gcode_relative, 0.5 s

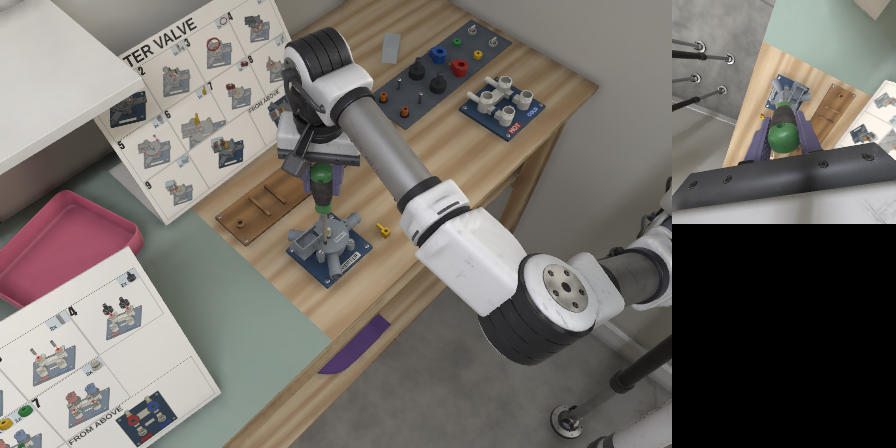R 675 279 246, -3 3 -100, 80 61 -1, 31. Base. Camera 299 631 931, 38 -39 -84, -71 -70 0

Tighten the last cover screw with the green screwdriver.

G91 G1 X3.6 Y7.2 Z-14.8 A0.2 B-0.3 C12.7 S21.7
